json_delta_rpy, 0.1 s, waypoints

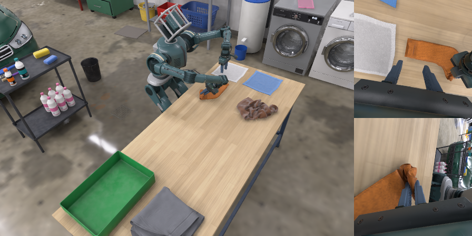R 377 -78 27, -64 -40 -65, -55 -35 76, 9. L 437 147 150, 0 0 -100, -2 -100 0, 50. Base. Camera 1217 -1493 1350, -45 57 -69, 81 58 -4

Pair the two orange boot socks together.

{"right": {"position": {"x": 4.9, "y": 3.4, "z": 2.1}, "rotation": {"roll": 0.1, "pitch": -0.3, "yaw": 0.1}, "grip": 0.14}, "left": {"position": {"x": 0.2, "y": -0.4, "z": 0.0}, "rotation": {"roll": 0.1, "pitch": 0.1, "yaw": 0.6}}, "base": {"forward": -0.6, "left": -0.4, "turn_left": 0.0}}
